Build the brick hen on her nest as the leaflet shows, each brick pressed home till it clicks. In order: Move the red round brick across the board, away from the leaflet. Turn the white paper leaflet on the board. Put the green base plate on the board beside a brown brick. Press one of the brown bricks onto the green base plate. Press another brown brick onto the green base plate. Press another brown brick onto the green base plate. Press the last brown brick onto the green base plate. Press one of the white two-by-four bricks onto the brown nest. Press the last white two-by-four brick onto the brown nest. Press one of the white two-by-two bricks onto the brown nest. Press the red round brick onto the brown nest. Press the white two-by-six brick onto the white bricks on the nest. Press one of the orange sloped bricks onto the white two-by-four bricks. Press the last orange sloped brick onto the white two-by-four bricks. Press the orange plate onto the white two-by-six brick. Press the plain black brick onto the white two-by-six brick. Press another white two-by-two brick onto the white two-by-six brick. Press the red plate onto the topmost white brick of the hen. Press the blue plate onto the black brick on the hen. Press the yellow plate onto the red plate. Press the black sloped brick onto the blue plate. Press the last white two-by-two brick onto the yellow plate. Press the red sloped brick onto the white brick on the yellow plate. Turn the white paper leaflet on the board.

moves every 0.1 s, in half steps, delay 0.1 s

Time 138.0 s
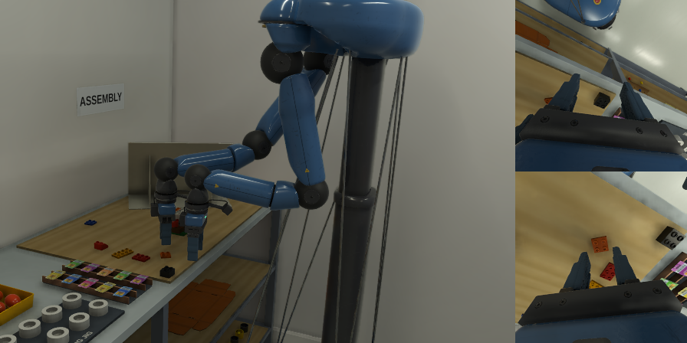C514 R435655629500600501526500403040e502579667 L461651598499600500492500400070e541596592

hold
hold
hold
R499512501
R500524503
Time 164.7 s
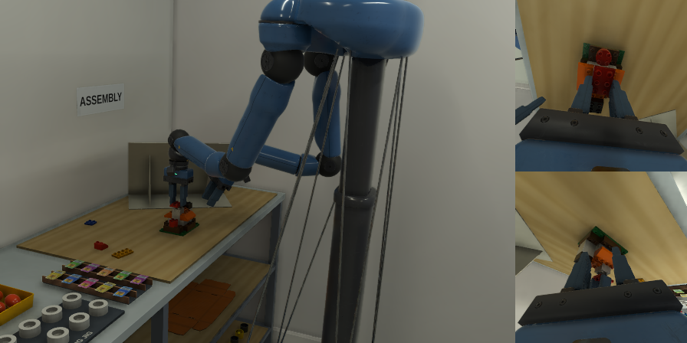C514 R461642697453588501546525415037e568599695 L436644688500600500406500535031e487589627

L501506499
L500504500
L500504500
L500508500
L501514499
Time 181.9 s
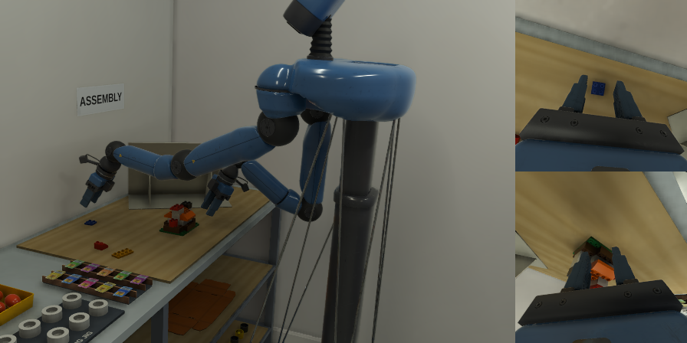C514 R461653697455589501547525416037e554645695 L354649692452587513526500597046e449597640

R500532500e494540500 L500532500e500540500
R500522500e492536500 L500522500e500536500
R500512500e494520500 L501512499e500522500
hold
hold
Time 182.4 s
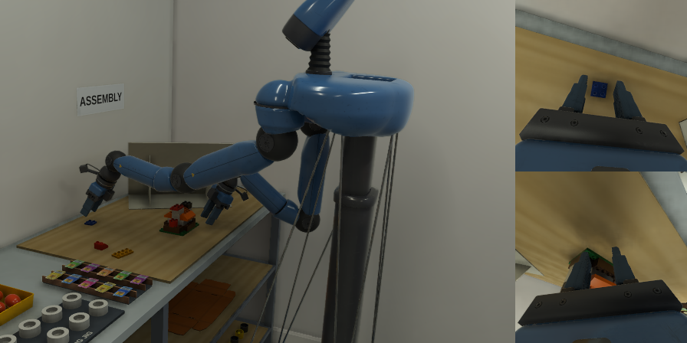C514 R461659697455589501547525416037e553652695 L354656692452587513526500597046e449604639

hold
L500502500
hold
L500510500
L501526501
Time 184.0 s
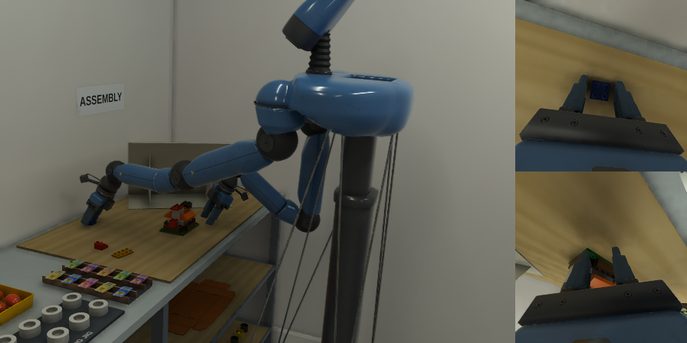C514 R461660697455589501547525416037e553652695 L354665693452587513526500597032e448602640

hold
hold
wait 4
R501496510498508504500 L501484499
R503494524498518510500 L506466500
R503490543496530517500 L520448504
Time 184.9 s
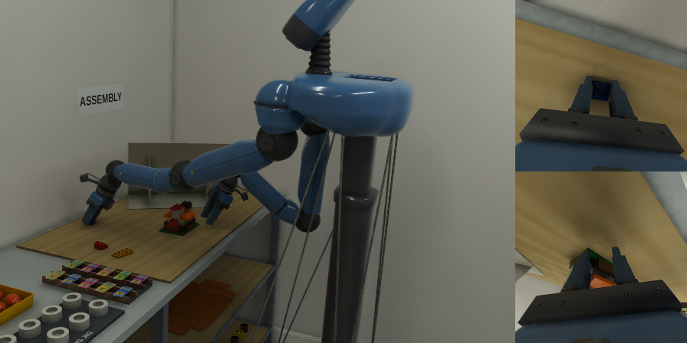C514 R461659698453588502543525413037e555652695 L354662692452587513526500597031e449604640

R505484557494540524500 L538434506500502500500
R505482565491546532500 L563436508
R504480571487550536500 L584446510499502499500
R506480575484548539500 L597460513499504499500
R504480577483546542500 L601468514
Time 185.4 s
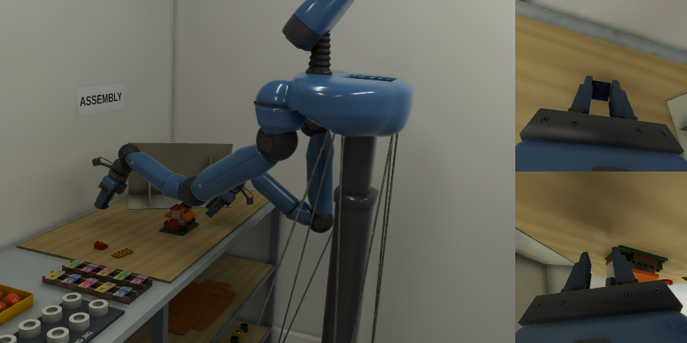C514 R462655716435574518498522402037e570651692 L370647695452586514528500596031e460619639

R503482570484542539500 L604476514500502500500
R504484558485534535500 L607478515499504499500
R503490543489522526500 L607482515499504499500
R501494528492514518500 L607484515
R501496513497508508500 L607488515500504500500
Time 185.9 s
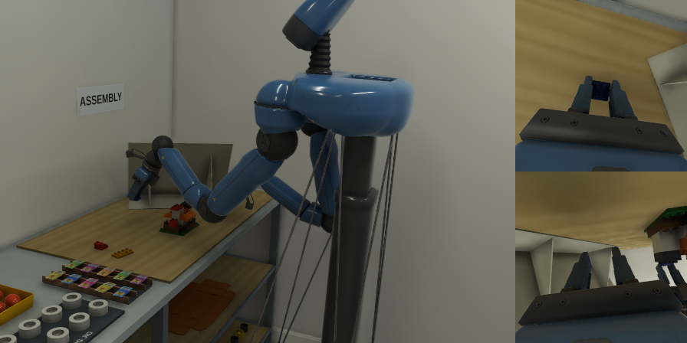C514 R462651731422555531464501407037e577648685 L399640699452586516531500595031e476630639

R500498503500502503500 L607488515
L607492515499502499500
L605494516499504499500
L596498514
L581504513500502500500
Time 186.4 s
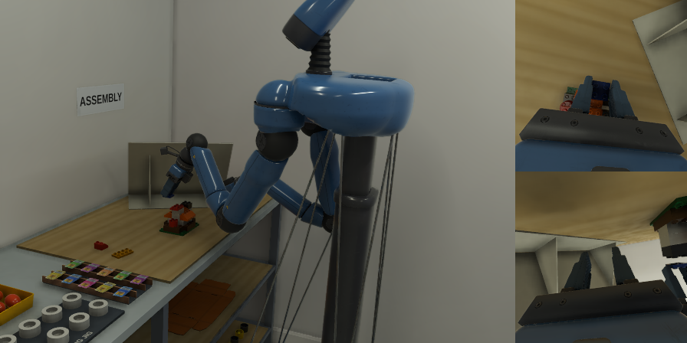C514 R462651732422553532462500407037e577648685 L428638703453586517535500594031e490636639

L556510509
L531512505
L515510502
hold
L500500500
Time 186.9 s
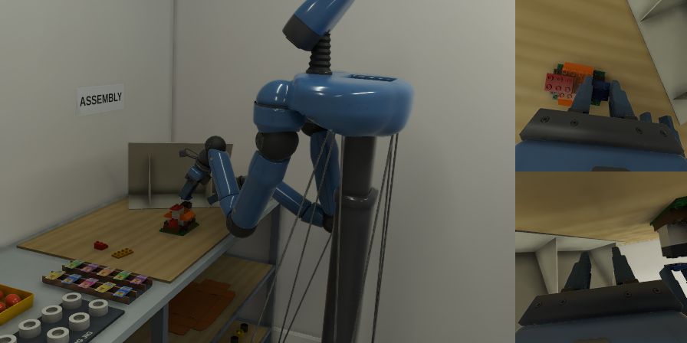C514 R462651732422553532462500407037e577648685 L440640705453586518535500594031e494638638

hold
hold
L499506499
L497516497
L499518499
L500510500
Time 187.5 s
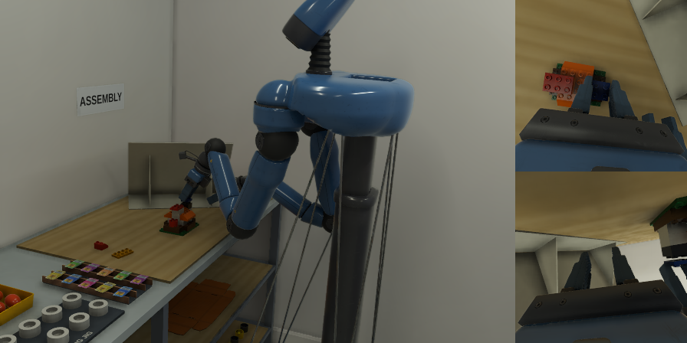C514 R462651732422553532462500407037e577648685 L439643704453586518535500594031e495639636

L500504500
L501504499
L501508499499500499500
L501512499
L499518499497500497500
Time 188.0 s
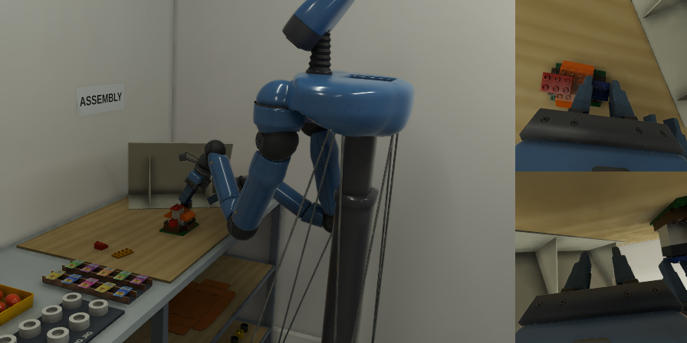C514 R462650732422553532462500407037e577648685 L439643704453586518535500594031e495640636

L499522499
L500518497497500497500
R499500501
hold
R499500501
hold
L500512500
L500504500499500499510
L500500500500500500507
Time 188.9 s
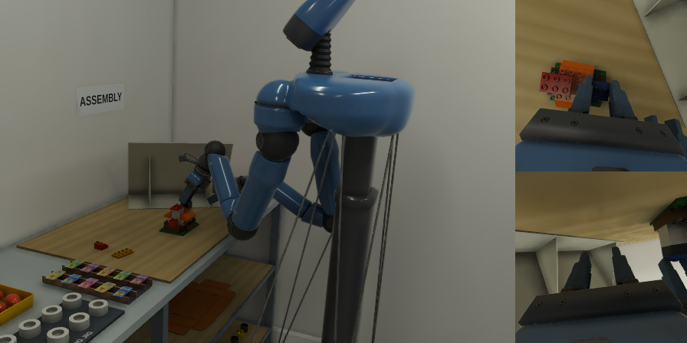C514 R463651732422553532462500407037e577648685 L439644704454587518535500594031e495640636

hold
hold
hold
L500492500
L500482500
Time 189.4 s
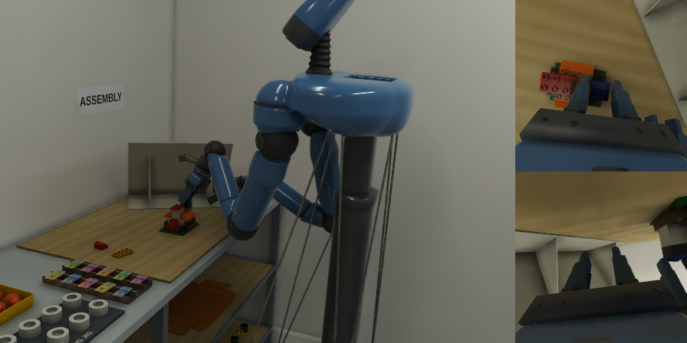C514 R462650732422553532462500407037e577648685 L439643704453587518535500594038e495639636

L498476489501498501500
L493476471503494503500
L487478447504488504500
R501500499500500500508 L480482421507482507500
R496496490503498497500 L476488407509480510500
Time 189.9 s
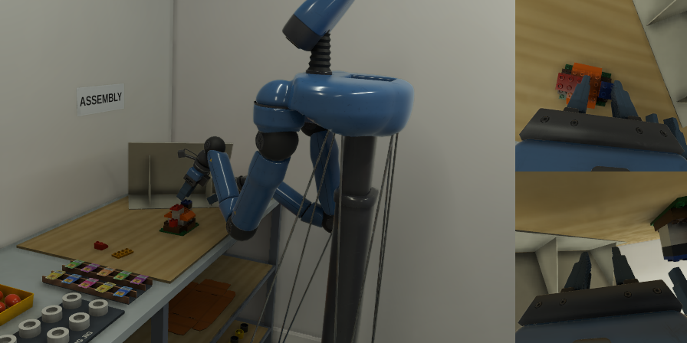C514 R462651732422553532462500407037e577648685 L437637693449584516527498596038e495642632

R490492477505496493500 L474494402511480512500
R483484454508490485500 L476500401511480512500
R474478429514484477500 L476504401511480512500
R467474415516480473500 L474504402511478512500
R464474409514478471500 L474504402512478511500
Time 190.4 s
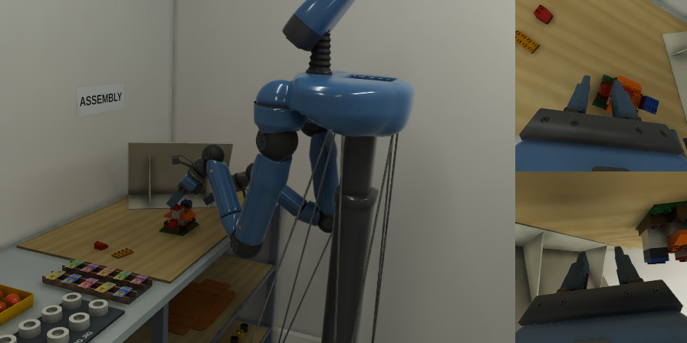C514 R458647720426561530472513405045e567651694 L431637668438577515511490599038e501649613

R461476409514476471500 L475506399512480511500
R458478408514474471500 L475508399513482512500
R456480405513474472500 L476506401513482512500
R453484408510474472500 L476506401513482512500
R450490411510472472500 L474506402513482512500
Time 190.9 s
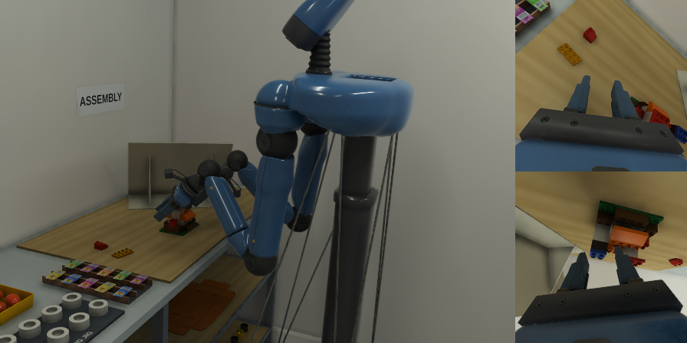C514 R447641694439575523500530405045e536651691 L424639641428568512494477597038e514652595

R445496412509472474500 L474506402515482514500
R444504413507472475500 L476506404516484512500
R442510415506470476500 L477506405516484512500
R442518417504470475500 L478506415513486512500
R441524419500470473500 L481506428511488509500
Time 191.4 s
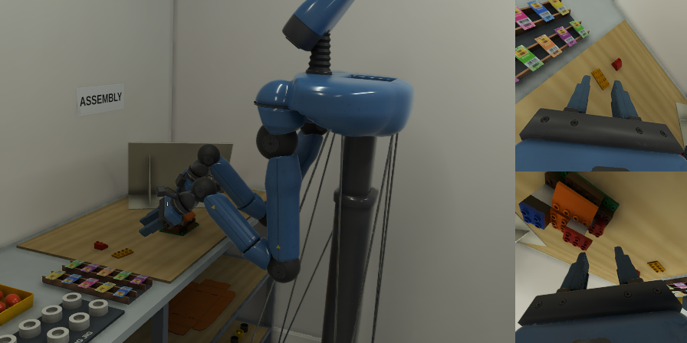C514 R431641670454587515534533412045e513642680 L417641614419558510483461591038e530651591

R441528422499470474500 L486504448508492506500
R441530422496470474500 L490502468504494504500
R442532420494470473500 L495500486
R442532420493468474500 L499500496501498501500
R445532426491470478500
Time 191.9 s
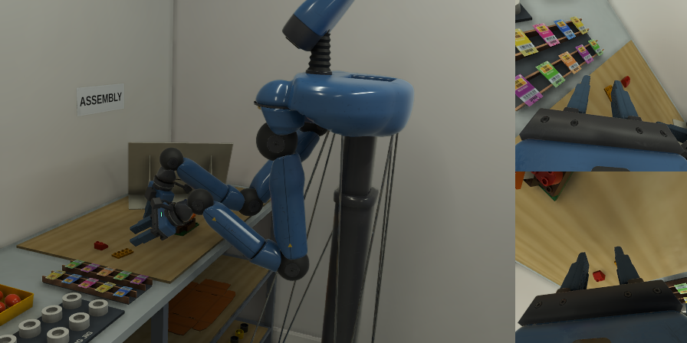C514 R415650647476597504565519426045e494626671 L414641604416553508480456587038e532651592

R450530432491474481500
R458526441491478484500
R467520454491482487500
R476516470495488491500
R485510484496492496500
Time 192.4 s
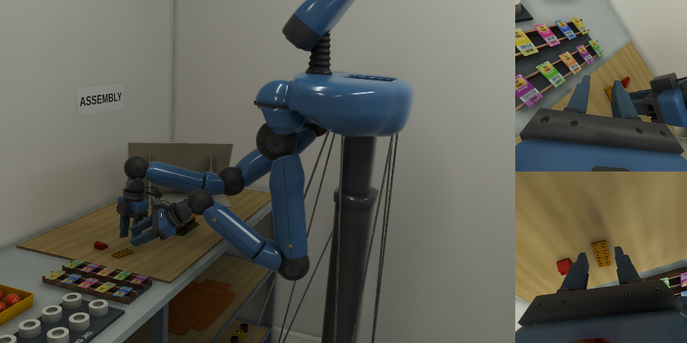C514 R404656631494600494581502442045e480607665 L414642604416553508480455587038e533651592

R492504491
hold
hold
hold
hold
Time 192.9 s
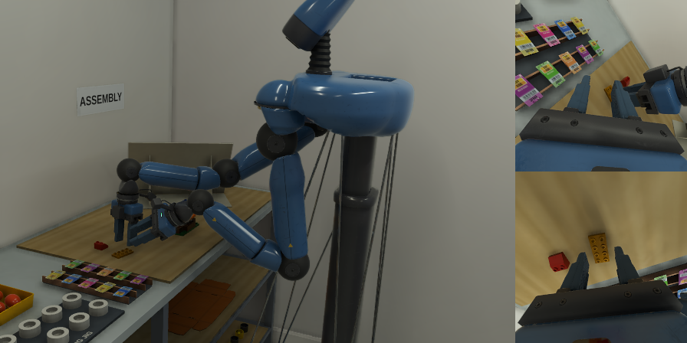C514 R403657629495600493583500444045e479605664 L414641604416553508480455587038e533651592

R497520503
R496538504
R497538503
R499528501
R500516500
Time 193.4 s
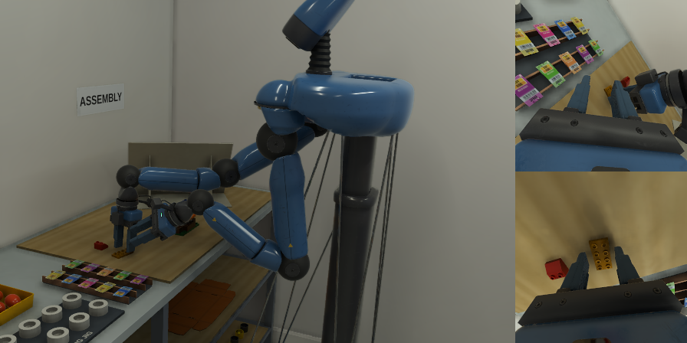C514 R402664630495600493583500444045e479605665 L414642604416553508480455587038e532651592

R501508499
hold
hold
R500500500500500500460
R500500500500500500460
R500498500500500500460
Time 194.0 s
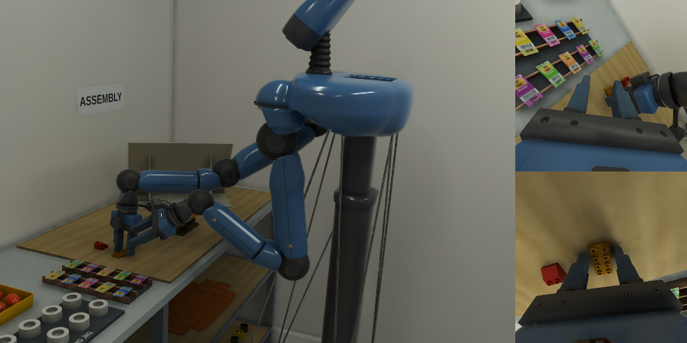C514 R402666630495600493583500444045e479605665 L414641604416553508480455587038e533651592

R500498500500500500460
R500500500500500500469
R500500500
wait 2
R500486500 L495496486500498500500
R500470500 L489494470500492500500
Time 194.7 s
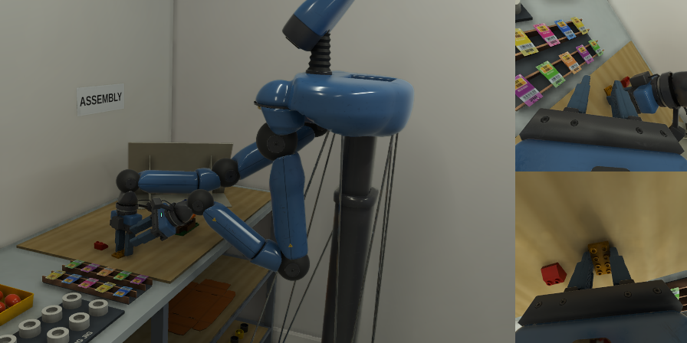C514 R402666630495600493583500444031e479604664 L414641603416553508480455587038e532651593

R502446496 L479490446500486500500
R503424489500496500500 L471488429499480499500
R504414475500490500500 L472492426500480500500
R508416461499486499500 L475500436500482500500
R510424448497482497500 L484508458499488501500
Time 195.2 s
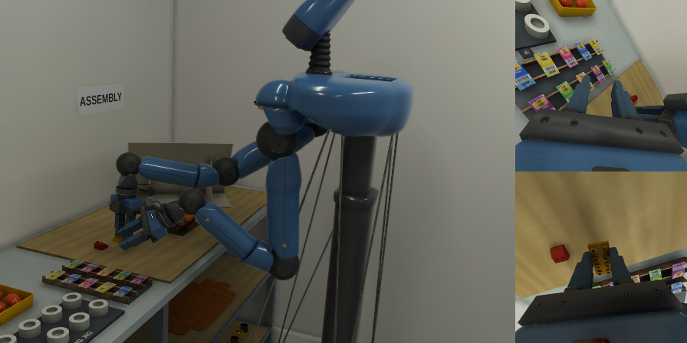C514 R403648626495600492585500448031e477600661 L408639587416553495467455583038e523652595

R513434440496478498500 L493512480499494501500
R513450443497480500500 L499510493
R510468454497484500500 L501502499
R506488468497488500500
R504502483
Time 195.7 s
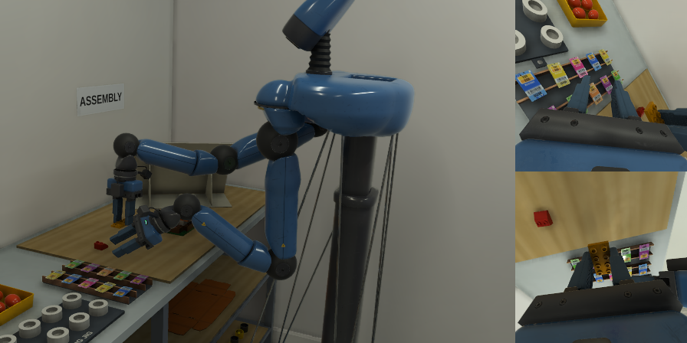C514 R406634611498599489593498464031e476590654 L406641583416553491464456582038e524652595

R502504493500498500500
R500502500500498500500
hold
R500500500
hold
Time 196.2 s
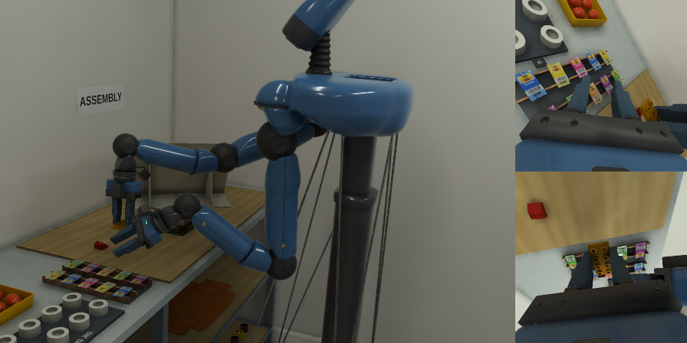C514 R406635610498599489594498465031e476589654 L406641583416553491464456582038e524652595

hold
B500494500
B500484500
B500472500
B500462500
B500452499
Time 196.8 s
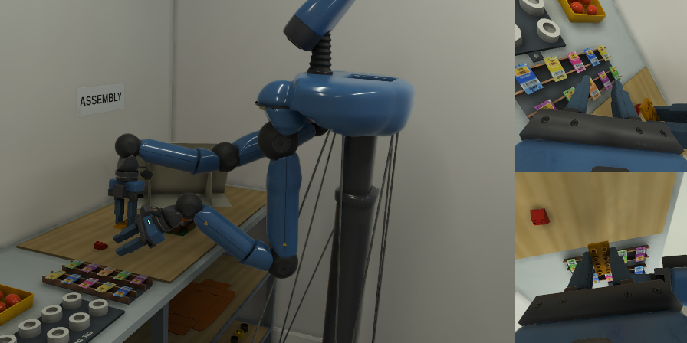C514 R409635619498599489594498465031e480589664 L410642592416553492464455582038e527652605

B500445499
B500440500
B500437500
B500436499
B501437499
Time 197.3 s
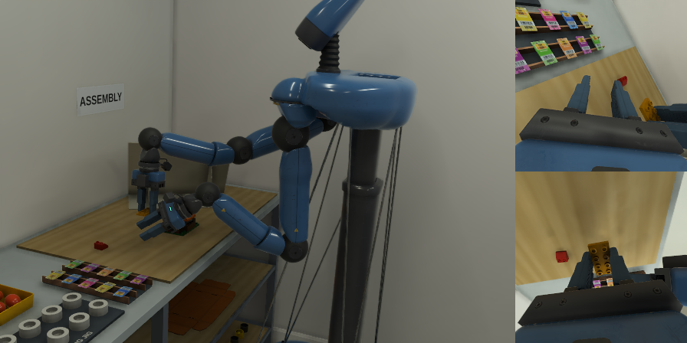C514 R420635648498599489594498465031e492589696 L420642621416553491464455582038e539652637

B501440500
B500444500
B500450499
B500458499
B500469500
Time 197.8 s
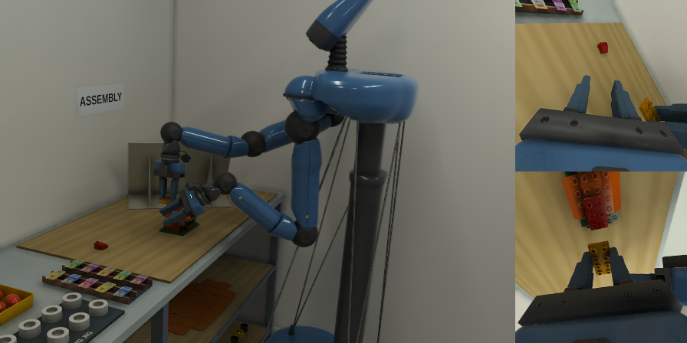C514 R432635681498599488594498465031e502589724 L432641654416553491464456582038e549652665

B500479500
B500490500
hold
hold
hold
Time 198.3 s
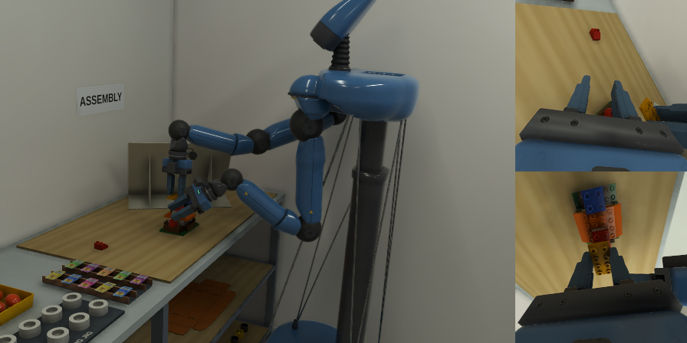C514 R433635686498599488594498465031e504589729 L434641658416553491464456582038e551652670

hold
hold
R504504504501500501500 B500500500
R505510503
R507520499504500502500
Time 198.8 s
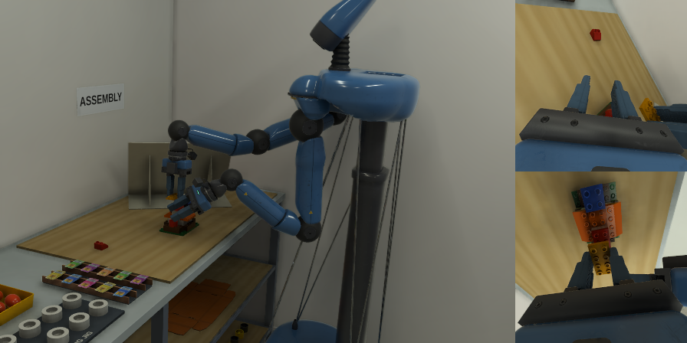C514 R434636686498599489594498465031e505591729 L434641658416553492464456582038e551652670

R507526502506500500500
R505524503
R503514503
hold
hold
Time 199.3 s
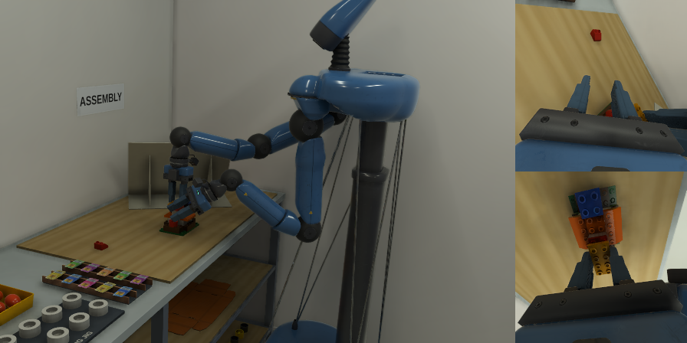C514 R435641686497600492594499465031e506594729 L434641658416553492464456582038e551652670

hold
R500506500501500501500
R499510501
R500508503
R500504503
